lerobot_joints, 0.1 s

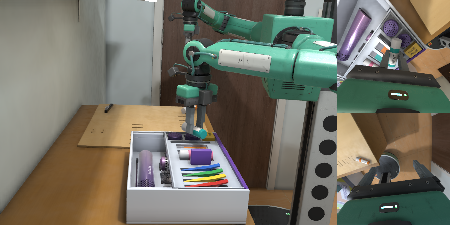R joints 97 57 -77 123 -76 104 -113, 458 -252 242, 0 0 -100, 0 -100 0, 110. L joints 94 99 -93 123 90 -91 -22, 375 516 121, 0 0 -100, -72 -69 0, 25. Torso joints 565. Base. Camera 338 1508 448, 11 -95 -28, -99 -12 5
{"right_j1.pos": 97.2, "right_j2.pos": 57.4, "right_j3.pos": -77.0, "right_j4.pos": 122.9, "right_j5.pos": -76.5, "right_j6.pos": 103.6, "right_j7.pos": -112.5, "right_grip.pos": 100, "left_j1.pos": 94.1, "left_j2.pos": 99.1, "left_j3.pos": -92.8, "left_j4.pos": 123.4, "left_j5.pos": 89.8, "left_j6.pos": -91.3, "left_j7.pos": -21.8, "left_grip.pos": 23, "t1.pos": 565.5, "forward.pos": 0.0, "left.pos": 0.0, "turn_left.pos": 0.0}

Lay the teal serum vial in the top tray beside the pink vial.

{"right_j1.pos": 97.1, "right_j2.pos": 57.4, "right_j3.pos": -77.1, "right_j4.pos": 122.9, "right_j5.pos": -76.6, "right_j6.pos": 103.5, "right_j7.pos": -112.5, "right_grip.pos": 100, "left_j1.pos": 96.5, "left_j2.pos": 100.9, "left_j3.pos": -95.5, "left_j4.pos": 120.6, "left_j5.pos": 88.9, "left_j6.pos": -91.4, "left_j7.pos": -4.3, "left_grip.pos": 19, "t1.pos": 566.2, "forward.pos": 0.0, "left.pos": 0.0, "turn_left.pos": 0.0}
